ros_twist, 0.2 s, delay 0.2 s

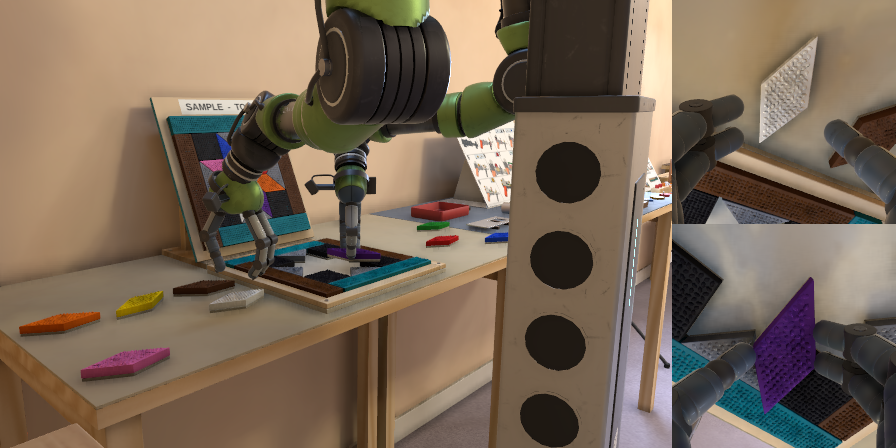R 303 -162 48, 0 0 -100, 53 -85 0, 37, tips 0 -27 145, 12 27 147, -12 27 147. L 375 72 58, 0 0 -100, 99 14 0, 52, tips 0 35 145, 12 -34 147, -12 -34 146. Base. Camera -226 751 303, 51 -84 -20, -85 -52 0

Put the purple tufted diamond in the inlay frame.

right_twist: {linear: {x: -0.001, y: -0.001, z: -0.020}, angular: {x: 0.00, y: 0.00, z: 0.00}}
right_gripper: {position: 0.022}
right_thumb: {thumb_x: 0.000, thumb_y: 0.000, thumb_z: 0.000}
right_index: {index_x: 0.000, index_y: 0.000, index_z: 0.000}
right_middle: {middle_x: 0.000, middle_y: 0.000, middle_z: 0.000}
left_twist: {linear: {x: 0.003, y: 0.001, z: -0.074}, angular: {x: 0.01, y: 0.02, z: 0.03}}
left_gripper: {position: 0.052}
left_thumb: {thumb_x: 0.000, thumb_y: 0.000, thumb_z: 0.000}
left_index: {index_x: 0.000, index_y: 0.000, index_z: 0.000}
left_middle: {middle_x: 0.000, middle_y: 0.000, middle_z: 0.000}
cmd_vel: {linear: {x: 0.000, y: 0.000}, angular: {z: 0.00}}
